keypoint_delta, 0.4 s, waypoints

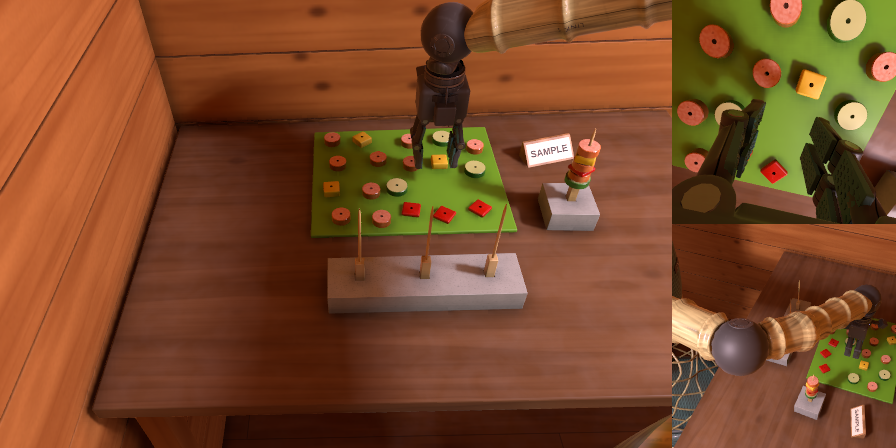R 156 645 797, 0 100 1, 100 0 0, 49. Base. Camera 725, -3 72 69, 100 4 0

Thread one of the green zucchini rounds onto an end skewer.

R458495494509499530494499468 B500500500
